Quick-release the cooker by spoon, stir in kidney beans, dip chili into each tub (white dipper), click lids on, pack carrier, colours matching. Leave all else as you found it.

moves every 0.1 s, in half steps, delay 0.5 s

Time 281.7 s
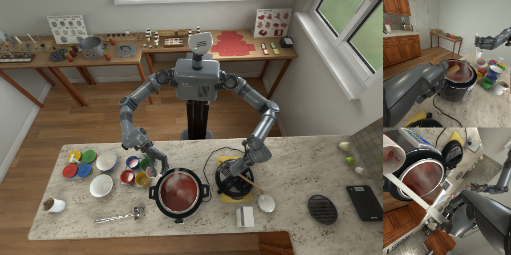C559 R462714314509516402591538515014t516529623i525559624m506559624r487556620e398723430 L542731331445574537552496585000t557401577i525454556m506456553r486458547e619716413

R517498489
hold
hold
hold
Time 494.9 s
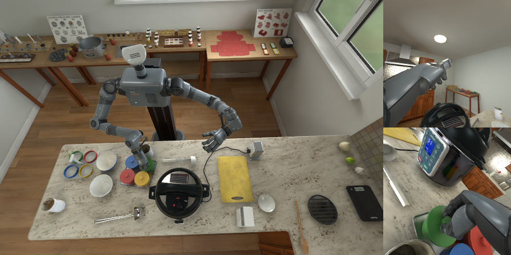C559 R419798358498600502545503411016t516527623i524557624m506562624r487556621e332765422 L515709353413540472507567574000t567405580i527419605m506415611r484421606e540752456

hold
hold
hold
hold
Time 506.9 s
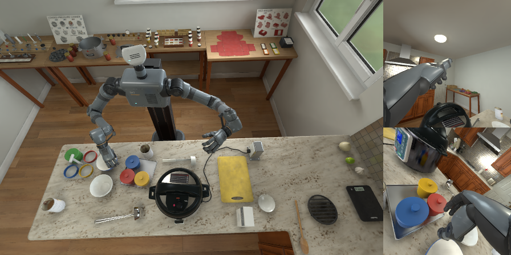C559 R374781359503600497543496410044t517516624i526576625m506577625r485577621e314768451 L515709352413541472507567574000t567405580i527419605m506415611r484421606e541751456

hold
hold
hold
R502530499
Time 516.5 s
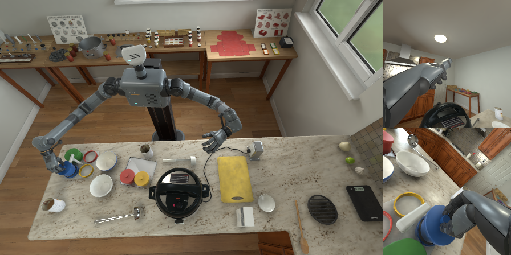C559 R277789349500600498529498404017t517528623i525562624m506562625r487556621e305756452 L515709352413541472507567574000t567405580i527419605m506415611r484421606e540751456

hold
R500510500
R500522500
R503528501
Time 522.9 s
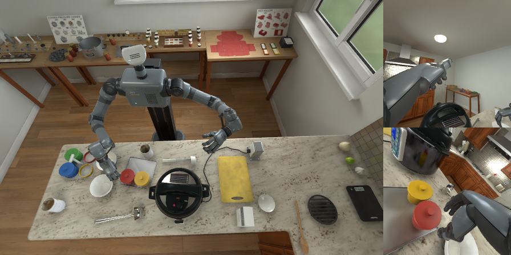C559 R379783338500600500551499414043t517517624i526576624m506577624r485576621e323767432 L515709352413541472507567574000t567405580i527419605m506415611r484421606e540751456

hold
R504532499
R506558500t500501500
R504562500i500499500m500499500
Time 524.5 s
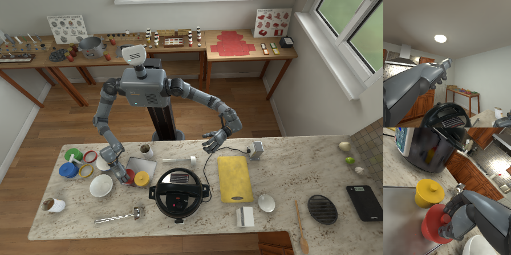C559 R387797337500600500552500415035t517521624i526573624m506572624r485573621e329771431 L515709352413540472507567574000t567405580i527419605m506415611r484421606e540751456

Ri500496500m500501500r501494500
Rt500505500i500496500m500502500r501494500
Rt500504499i500499500m500498500r500499500
Rt501510497i500495498m500495499
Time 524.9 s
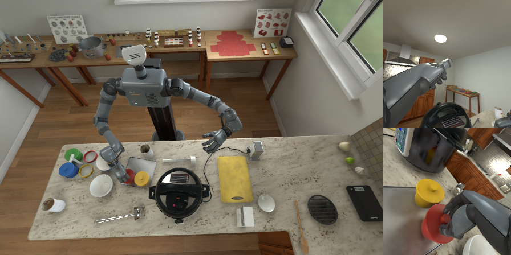C559 R387797337500600500552500415025t517525624i525568624m506567624r486566621e329771431 L515709352413540472507567574000t567405580i527419605m506415611r484421606e540751456

Rt501511497
Rt501512497i499493498
Rt501512496m500496498
Rt501513496i499492498m500495498r500499500
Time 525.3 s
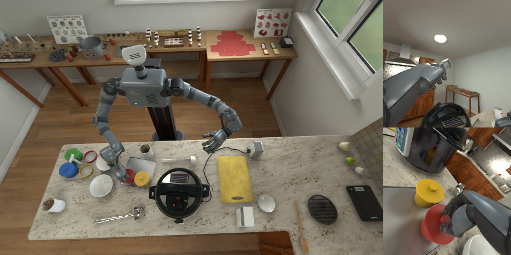C559 R387797337500600500552500415020t517529624i525565625m506566625r486558621e329771431 L515709352413540472507567574000t567405580i527419605m506415611r484421606e540751456

hold
R500496500
R498478501
R497456499
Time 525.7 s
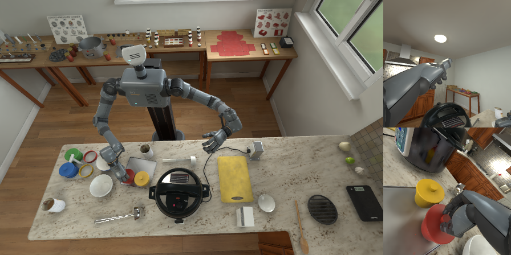C559 R387797337500600500552500415018t517530623i525565624m506564625r486560621e329771431 L515709352413540472507567574000t567405580i527419605m506415611r484421606e540751456

R496436500
R496422501t502513497i499491498
R495418504t503515495i499490497m500494498
R488420507t503517495i499489497m500493498
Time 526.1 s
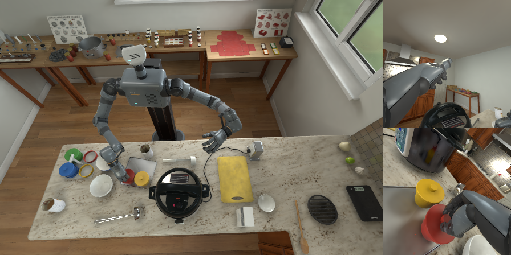C559 R387796337500600501552501415017t516531623i525565624m506564624r486559621e329771431 L515709352413540472507567574000t567405580i527419605m506415611r484421606e540751456

R462440519t503518494
R437464532
R416482545t502518494
R406490551
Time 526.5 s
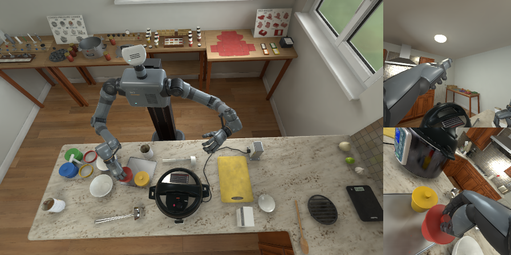C559 R387782337500600500552500415017t516530623i525564625m506564624r486559621e328768428 L515709352413540472507567574000t567405580i527419605m506415611r484421606e540751456

R402494552
R402494552e465502571
R404494551
R404496551
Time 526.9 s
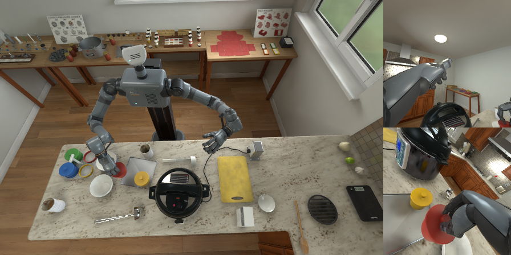C559 R377771342500600500553500415017t517531623i525564625m506564625r486559621e323764429 L516709352413540472507567574000t567405580i527419605m506415611r484421606e540751456

R402496552
R402496552
R402496552
R404494551
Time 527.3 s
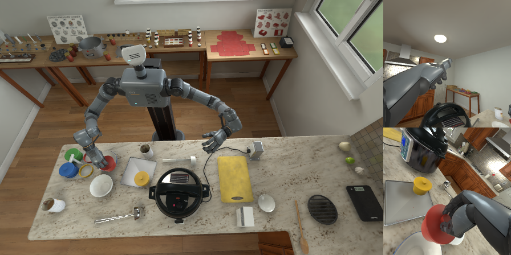C559 R357770354500600500553500415017t517531623i525564625m506564625r486559621e314764444 L515709352413540473507567574000t567405580i527419605m506415611r484421606e540751456

R404494551
R404496551e501500542
R405496553502502499500e501500536
R411496549e499496530
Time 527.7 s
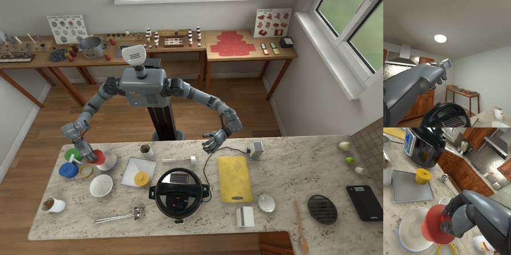C559 R336769364500600500553500415017t517531623i525564625m506564625r486559621e309764459 L515709352413540473507567574000t567405580i527419605m506415611r484421606e540751456

R445496529e497496516
R483498511
R500500500
hold
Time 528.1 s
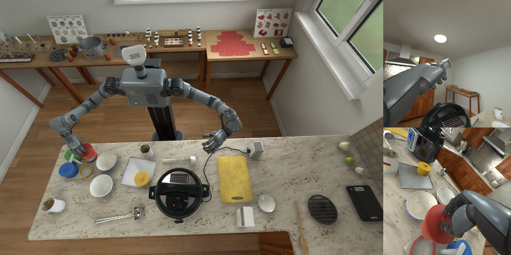C559 R316768375500600500553500415017t517531623i525564625m506564625r486559621e308763470 L515709352413540472507567574000t567405580i527419605m506415611r484421606e540751456

hold
hold
R501536502497500499500
R501572502
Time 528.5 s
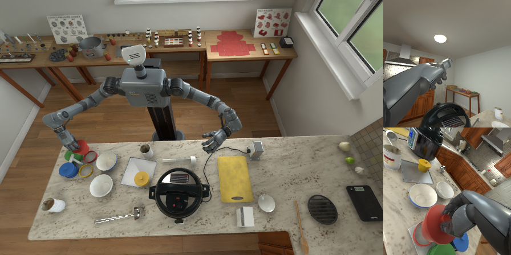C559 R306767381501600500553500415017t517531623i525564625m506564625r486559621e308763475 L515709352413541472508567574000t567405580i527419605m506415611r484421606e540752456

R499582498497500499500
R496570495
R493558492
R493546492
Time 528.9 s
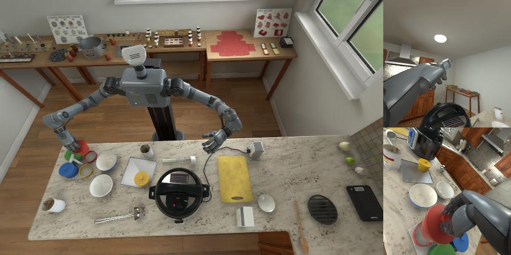C559 R306767380500600500553500415017t517531623i525564625m506564625r486559621e308763475 L515709352413540472507567574000t567405580i527419605m506415611r484421606e541751456

R496526495
R499508498
hold
hold
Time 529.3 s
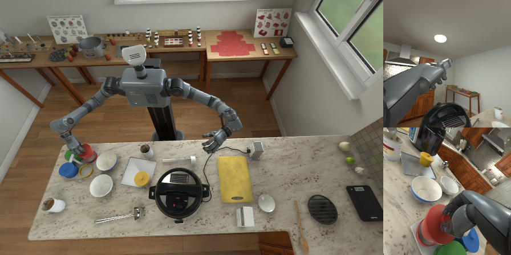C559 R306784380502600499553498415017t517531623i525564625m506564625r486559621e313768479 L515709352413541472507567574000t567405580i527419605m506415611r484421606e541751456

hold
hold
R500510500
R500522500
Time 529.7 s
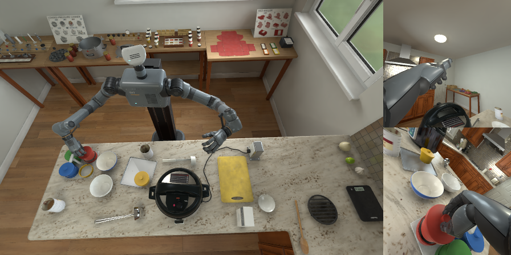C559 R305789379502600498552498415017t517531623i525564625m506564625r486559621e314769479 L515709352413541472507567574000t567405580i527419605m506415611r484421606e541751456

R500528500
R500526500
R500522500
R500516500
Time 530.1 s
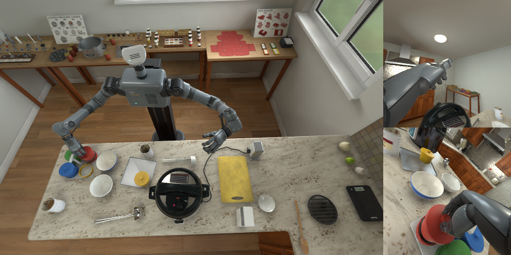C559 R305789379501600498552498415017t517531623i525564625m506564625r486559621e314769479 L515709352413540472507567574000t567405580i527419605m506415611r484421606e540751456

R501508502t503517495i499488496m500492497
hold
hold
hold
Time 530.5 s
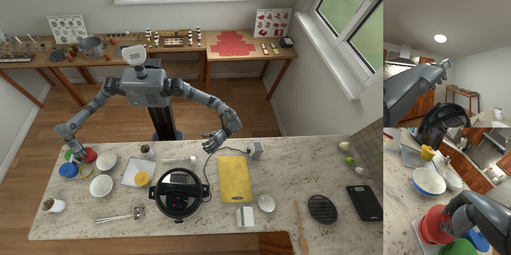C559 R304795378502600498552498415017t517531623i525564625m506564625r486559621e315770480 L515709352413540472507567574000t567405580i527419605m506415611r484421606e540751456

R500500500500500500500
hold
hold
hold
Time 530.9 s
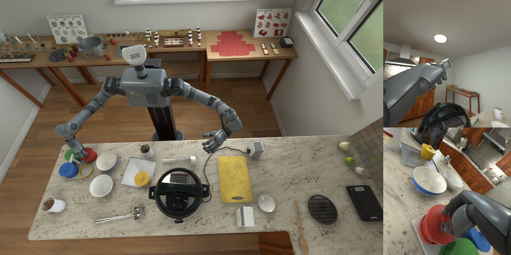C559 R304796378501600498552498415016t516531623i525564625m506564625r486559621e315770480 L515709352413540472507567574000t567405580i527419605m506415611r484421606e540751456

hold
R500500500
hold
hold
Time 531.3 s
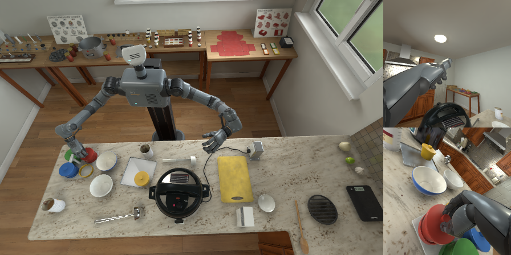C559 R304796378501600498552498415017t517531623i525564624m506564625r486559621e315770480 L515709352413540472507567574000t567405580i527419605m506415611r484421606e540752456

Rt502512497i499492498m500495498
Rt501504499i500498499m500498499
Rt500499500i500501500m500501500r500501500
Rt500499500i500501500m500501500r500502500
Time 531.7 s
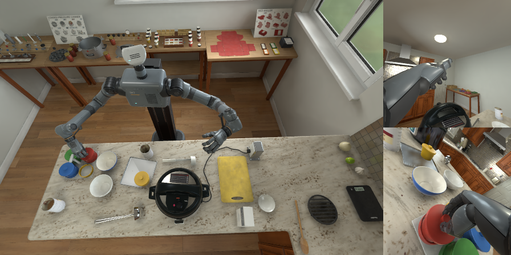C559 R304796378501600498552498415017t517531623i525564624m506563625r486559621e315770480 L515709352413540472507567574000t567405580i527419605m506415611r484421606e540751456

Rt500498500i500502500m500502500r500503500
Rt500498500i500502500m500502500r500503500
Rt500493500i501506500m500507500r499508500
Rt500490500i501507500m500508500r499513500
